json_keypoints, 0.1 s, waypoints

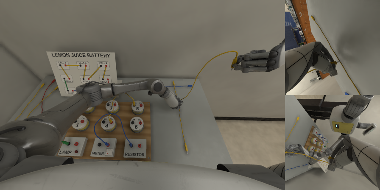R 456 -325 376, 49 69 -53, -82 58 0, 0, tips 18 40 122, 19 61 123, 7 47 71, -11 45 63. L 509 -225 35, 50 -67 -54, 87 40 30, 0, tips 18 -40 122, 19 -62 123, 7 -47 71, -11 -45 62. Base. Camera 128 -1 615, 59 2 -81, 4 -100 0
{"right": {"points": [397.6, -408.1, 440.4, 464.2, -330.8, 376.4, 447.8, -319.3, 376.4], "thumb": [17.9, 40.1, 122.2], "index": [19.1, 61.1, 123.4], "middle": [7.2, 47.5, 71.2], "ring": [-11.2, 45.4, 63.2]}, "left": {"points": [448.4, -144.5, 99.7, 517.2, -221.5, 37.7, 499.9, -229.5, 31.6], "thumb": [17.9, -39.9, 122.0], "index": [18.9, -61.6, 123.1], "middle": [6.7, -47.1, 70.7], "ring": [-10.9, -44.6, 62.3]}, "base": [0.0, 0.0, 0.000]}

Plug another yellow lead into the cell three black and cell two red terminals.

{"right": {"points": [398.3, -408.1, 440.7, 464.6, -330.7, 376.5, 448.2, -319.3, 376.5], "thumb": [16.9, 45.5, 120.3], "index": [20.0, 56.6, 121.4], "middle": [7.1, 48.6, 69.2], "ring": [-11.2, 46.4, 61.2]}, "left": {"points": [447.6, -136.1, 157.1, 517.3, -211.9, 94.8, 499.7, -220.2, 88.5], "thumb": [18.7, -50.7, 117.3], "index": [20.8, -50.5, 117.5], "middle": [6.6, -47.6, 68.6], "ring": [-10.9, -46.5, 60.4]}, "base": [0.7, -0.8, 0.001]}
